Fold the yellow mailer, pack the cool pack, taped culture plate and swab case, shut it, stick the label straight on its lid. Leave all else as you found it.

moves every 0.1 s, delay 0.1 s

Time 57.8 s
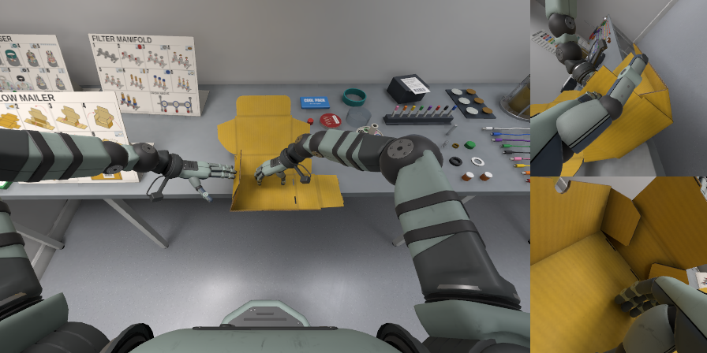C555 R502661359499600501400499502067t514498604i518578605m504577605r489579602e559574310 L454641341513599504405514471061t590449551i522379581m503372585r485378582e399547291 E500555

L467483481500485500500m501503505e469489460
L472482479500483500500m500505507
L484488485500489500500i501500500m500506507
L495496495499496500500i501499499m499500500
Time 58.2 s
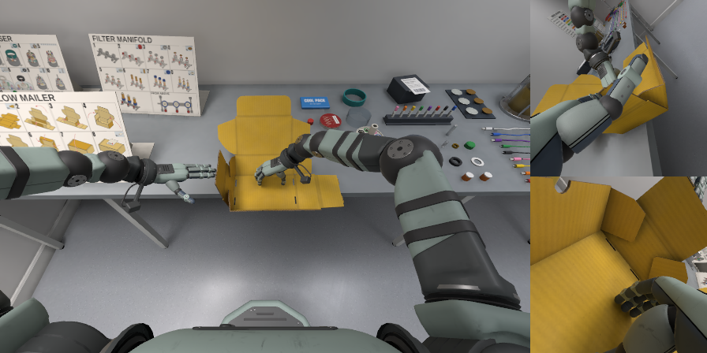C555 R502661359499600501400499502067t514498604i518578605m503577605r489579602e560574311 L441634335512599507413514453060t590449551i522379582m504373588r485379583e388542276 E500555

Lm499497497
L502500502i500500499
Lm500498497
Li500501500
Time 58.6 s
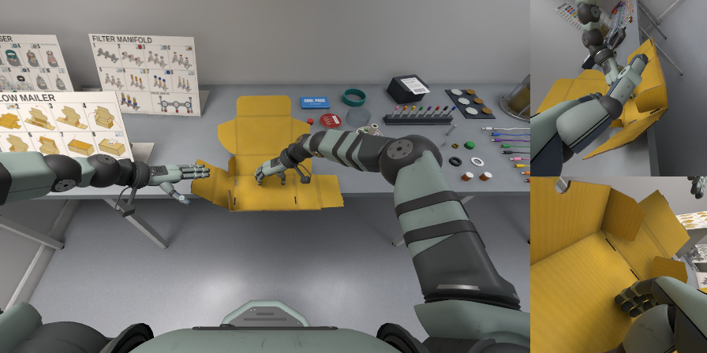C555 R502661359499600501400499502067t514498604i518578605m503577605r489579602e560574311 L440633333512599507415514450061t590449551i523379581m503372587r485379583e386542274 E500555

Lt500500499i499501502r500497496
Lt499514513i498508509m500504503r500499499
Lt489532531i497517516m500512509r501507507
Lt468544543i496523518m500525514r503516514
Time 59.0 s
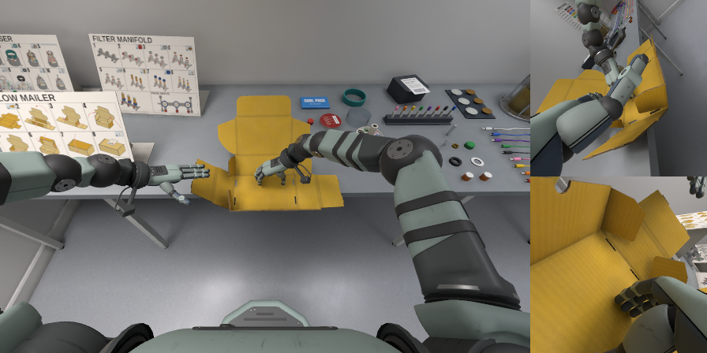C555 R502661359499600501400499502067t514498604i518578605m503577605r489579602e560574311 L440633333512599507414514450061t590451554i522381584m503374590r485379583e386542274 E500555

Lt442545539i497522514m500532512r504523515
Lt437534522i498517508r503520511
Li499509504m500512502r501514506
Lr501509503
